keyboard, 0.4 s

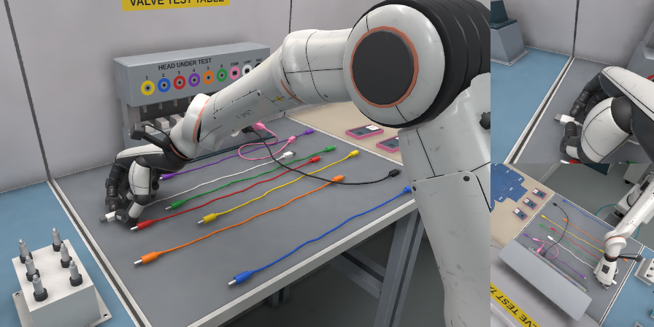R -258 460 660, -39 87 -30, -61 0 79, 1, tips 24 49 155, 26 81 158, 9 61 105, -14 57 94, -31 55 85. Base. Camera 1312, 1 45 89, 100 -1 0

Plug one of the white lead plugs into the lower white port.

> x1 thumb 1 14 -5 index 2 -12 -6 middle 0 0 -8 ring 0 0 -6 little 1 1 -6
